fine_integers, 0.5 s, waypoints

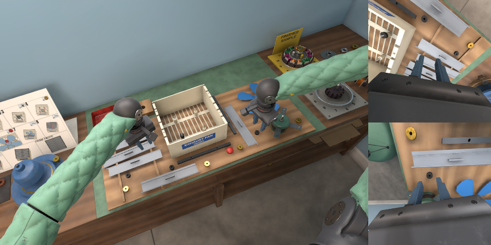R 466 -488 78, 0 0 -100, 95 -30 0, 34. L 750 -106 152, 1 -1 -100, 19 98 -1, 29. Base. Camera 289 65 879, 45 -38 -81, -75 -65 -11
46645,-48823,7786,25328,18531,22,3397,75002,-10643,15197,3038,31183,-98,2881,0,0,0

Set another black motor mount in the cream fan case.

46629,-48837,7779,25326,18534,7,3397,78295,1511,7779,8007,30333,-37,2881,-3,-2,3
